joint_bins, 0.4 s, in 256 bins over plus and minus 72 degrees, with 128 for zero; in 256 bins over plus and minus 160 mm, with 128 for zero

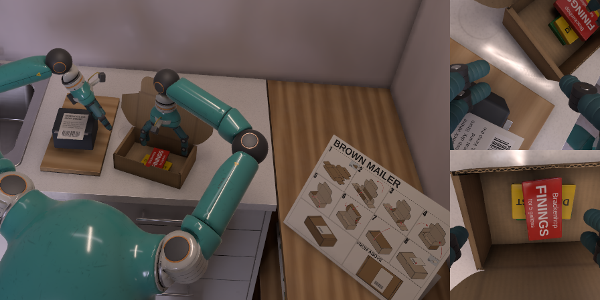R joints 135 45 -78 89 113 -96 -17, 483 -12 1022, -1 0 -100, -3 100 0, 107, tips 0 -63 146, 12 61 146, -12 61 147. L joints 115 90 -60 113 -62 78 -75, 479 188 1049, 18 -43 -89, -65 -73 22, 64, tips 0 41 146, 12 -40 147, -12 -40 147. Torso joints 380. Base. Camera -697 -504 2246, 70 18 -69, 34 -94 9

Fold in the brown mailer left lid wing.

120 119 125 128 120 137 133 216 128 128 128 128 128 128 128 128 128 107 135 136 116 151 115 58 131 128 128 128 128 128 128 128 128 128 128 128 128 128
